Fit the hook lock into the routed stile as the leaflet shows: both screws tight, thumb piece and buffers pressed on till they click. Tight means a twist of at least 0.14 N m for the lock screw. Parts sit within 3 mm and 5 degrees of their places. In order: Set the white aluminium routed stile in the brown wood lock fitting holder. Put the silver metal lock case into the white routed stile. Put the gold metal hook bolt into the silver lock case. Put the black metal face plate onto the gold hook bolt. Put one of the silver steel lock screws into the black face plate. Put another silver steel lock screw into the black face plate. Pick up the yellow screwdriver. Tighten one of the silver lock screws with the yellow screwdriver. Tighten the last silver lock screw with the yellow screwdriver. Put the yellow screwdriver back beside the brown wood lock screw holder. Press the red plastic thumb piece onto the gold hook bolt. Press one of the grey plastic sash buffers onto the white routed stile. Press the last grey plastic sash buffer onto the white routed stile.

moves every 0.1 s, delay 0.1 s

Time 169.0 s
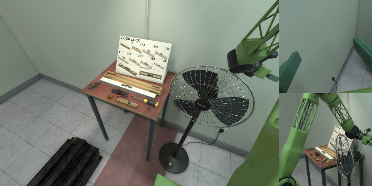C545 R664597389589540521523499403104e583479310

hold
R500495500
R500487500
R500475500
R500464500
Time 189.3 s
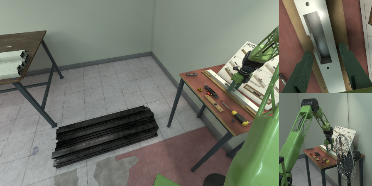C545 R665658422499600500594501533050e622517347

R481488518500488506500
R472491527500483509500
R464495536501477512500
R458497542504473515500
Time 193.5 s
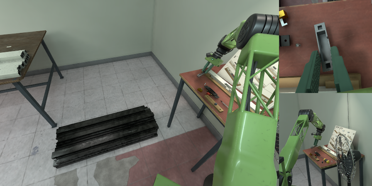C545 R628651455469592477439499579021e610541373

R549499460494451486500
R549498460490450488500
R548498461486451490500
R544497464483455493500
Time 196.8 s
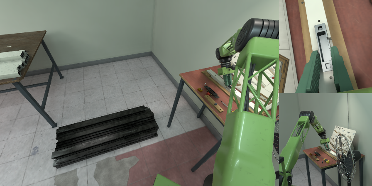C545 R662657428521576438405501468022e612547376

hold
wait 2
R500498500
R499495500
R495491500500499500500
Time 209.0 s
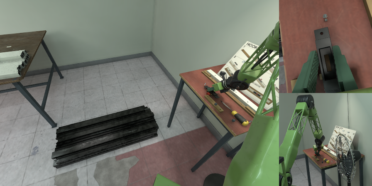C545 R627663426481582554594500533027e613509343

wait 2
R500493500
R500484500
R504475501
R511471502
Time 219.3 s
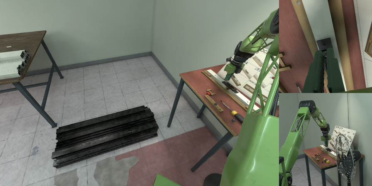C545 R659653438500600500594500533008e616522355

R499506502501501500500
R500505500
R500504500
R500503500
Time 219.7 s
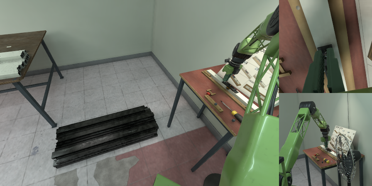C545 R658656440500600500595500532008e617524357

hold
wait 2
R501501499
hold
R501501500
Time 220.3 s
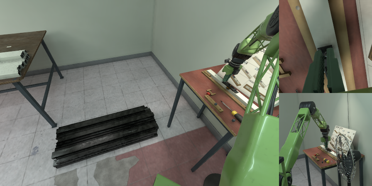C545 R658656440500600500595500532008e617524357

R501501501
R500501502
hold
R499501501
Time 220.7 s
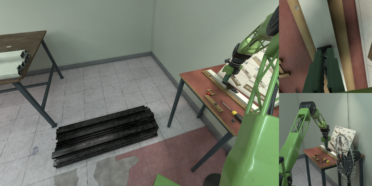C545 R658656440500600500595500532008e617524357

R499501500
R498501499
R499500499
R500499499
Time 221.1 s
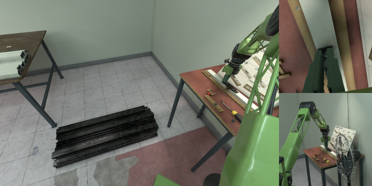C545 R658657440500600500595500532008e616524357

R502500499
hold
R501500500
hold
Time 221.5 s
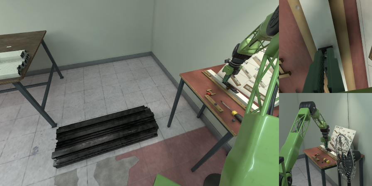C545 R658657440500600500595500532008e617524357

R500500501
hold
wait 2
R500502500
R500504499
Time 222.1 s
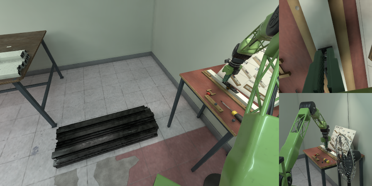C545 R658657440500600500595500532008e617524357

R500505499
R500504500
R500504500
R500503500
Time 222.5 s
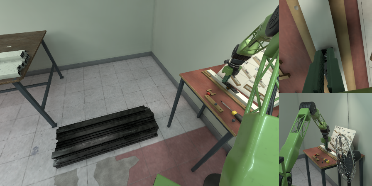C545 R658658440500600501595500532008e617525357

hold
hold
hold
R500499499500500500510
R500499499500500500508
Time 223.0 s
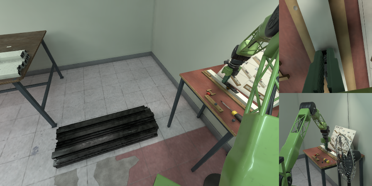C545 R658659440500600500595500532008e617525358

hold
hold
hold
hold
R500498500
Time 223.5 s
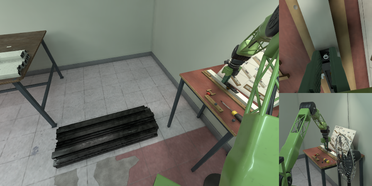C545 R658659440500600500595500532016e617525358

R500494500
R500491495499499500500
R501490489499499499500
R501491477498499498500
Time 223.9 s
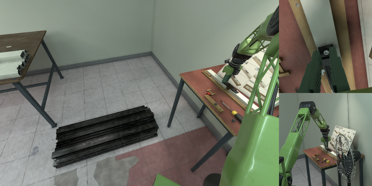C545 R658656437500600500594500533016e616523355

R501493465497498498500
R502496454495497498500
R503498446495497498500
R502500442495496498500
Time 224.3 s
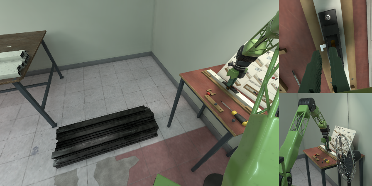C545 R659654419504600494593499536016e616514346

R502499440494496498500
R502499441494496498500
R502499442495496498500
R502499441495497498500
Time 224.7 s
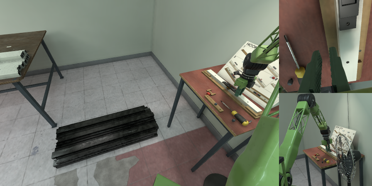C545 R661654393508599488591498542016e616504335

R502499441495497498500
R502499441496497499500
R502499444496497500500
R502500455496498500500
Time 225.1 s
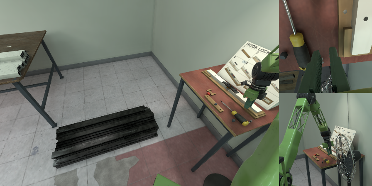C545 R661653371510598483589499545016e617498327

R501500469497498500500
R500500484
R500500495
hold
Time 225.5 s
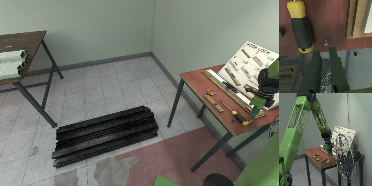C545 R662653359510598480588500548016e618495320

hold
R502507497500499499500
R504515493500497499500
R506522491500495500500
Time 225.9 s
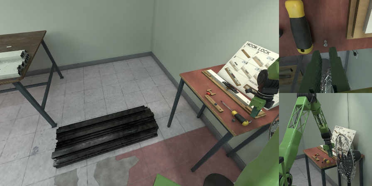C545 R663655359511597481587500549016e618495321

R505524491500494500500
R503520494
R501512498500499500500
R501506500
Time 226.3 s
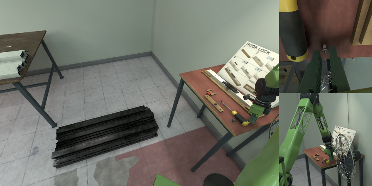C545 R664665356512597481584500554016e624501325

hold
hold
R500500500500500500484
hold
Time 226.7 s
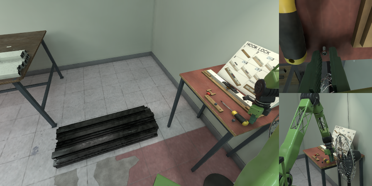C545 R664665356512597481584500554015e624501325

hold
hold
hold
hold
R500495500
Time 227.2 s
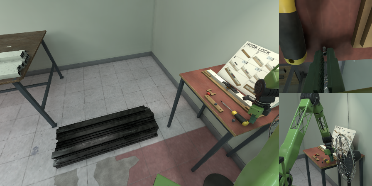C545 R664665356512597481584500554008e624501325

R500490500
R500486505
R501484512500501500500
R502485524499503500500
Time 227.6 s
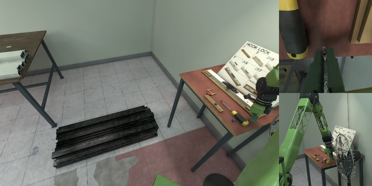C545 R664661357512597481584500554008e621498323

R503488535499504499500
R504493548499505499500
R504494554500507499500
R504494558500507500500
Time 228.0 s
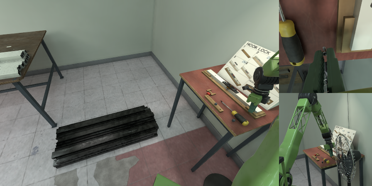C545 R666656371512597479587500549008e620501329

R504494558501507500500
R505495559501508500500
R505495556501508500500
R503496546501506500500
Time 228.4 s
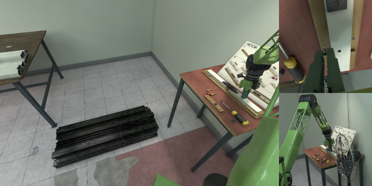C545 R667653396509597478592500538008e619510341

R502497531501504500500
R502499516
hold
R499499500501500500500
